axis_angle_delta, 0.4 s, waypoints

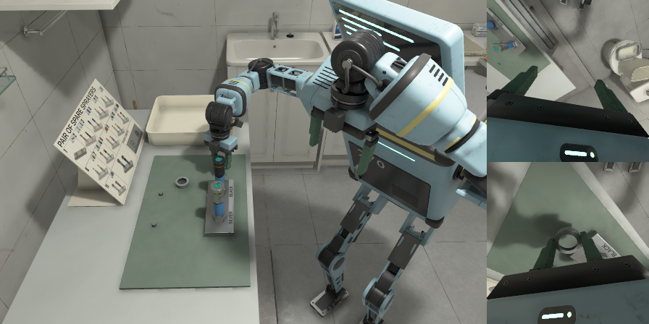R 354 -476 67, 0 0 -100, -25 97 0, 48. L 431 23 450, 0 0 -100, 0 100 0, 110. Base. Camera 955 336 912, -50 -58 -64, -75 66 0

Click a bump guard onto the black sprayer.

right position: 0.0 0.0 2.4; rotation: -0.02 0.12 -0.99 3.7; gripper: 3.8
left position: 0.0 0.0 0.0
base: 0.0 0.0 0.0
